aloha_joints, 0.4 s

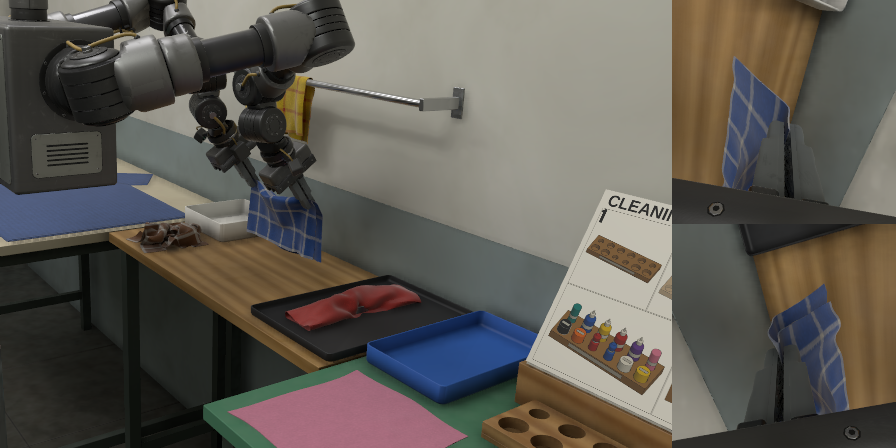R joints 108 18 -121 119 -65 -31 98, 562 -156 186, 57 0 -82, -82 0 -57, 3. L joints 112 0 -125 111 -60 -24 109, 560 60 188, 57 -1 -82, 82 0 57, 3. Torso joints 746. Base. Camera -409 -1453 598, 61 75 -27, 78 -62 5
[1.956, 0.005, -2.189, 1.943, -1.052, -0.424, 1.894, 0.03, 1.879, 0.319, -2.110, 2.076, -1.136, -0.548, 1.716, 0.02, 0.746, 0.000, 0.000, 0.000]

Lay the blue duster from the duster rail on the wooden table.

[1.867, 0.039, -2.211, 1.860, -1.011, -0.478, 1.785, 0.04, 1.796, 0.300, -2.118, 1.961, -1.078, -0.585, 1.619, 0.04, 0.746, 0.000, 0.000, -0.001]
